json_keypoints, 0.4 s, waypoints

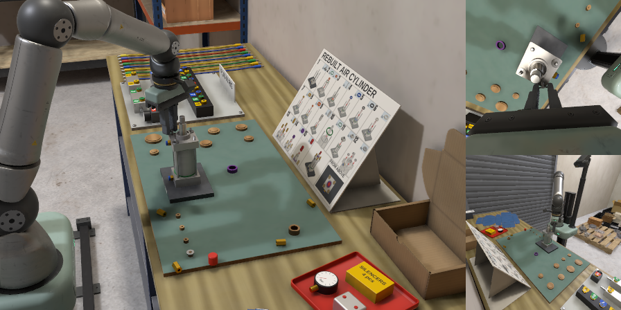R 417 276 1032, 0 1 -100, -81 -58 -1, 17. Base. Camera 244 -1004 1667, 23 84 -49, 96 -26 -1
{"arm": {"points": [417.0, 275.1, 1152.3, 432.1, 286.7, 1032.4, 402.3, 265.5, 1032.2]}, "base": [0.0, 0.0, 0.000]}

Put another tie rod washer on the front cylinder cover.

{"arm": {"points": [417.0, 274.8, 1151.4, 438.2, 290.7, 1031.5, 396.2, 260.8, 1031.2]}, "base": [0.0, -0.4, 0.000]}
